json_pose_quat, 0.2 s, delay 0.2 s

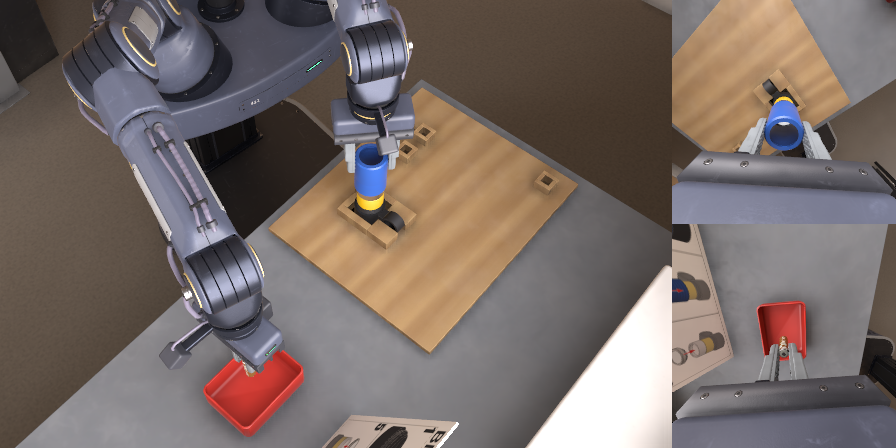R 617 -408 864, 0 0 -100, -99 -15 0, 13. L 498 -85 897, 0 0 -100, -57 -82 0, 49. Base. Camera 1027 -575 1844, -42 34 -84, 64 77 -2
{"right": {"position": [0.617, -0.408, 0.864], "rotation": [0.001, 0.759, -0.651, 0.001], "gripper": 0.013}, "left": {"position": [0.498, -0.085, 0.897], "rotation": [0.002, 0.955, -0.297, 0.001], "gripper": 0.049}, "base": [0.000, 0.000, 0.000]}

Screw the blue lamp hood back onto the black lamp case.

{"right": {"gripper": 0.008}, "left": {"position": [0.498, -0.085, 0.855], "gripper": 0.040}}
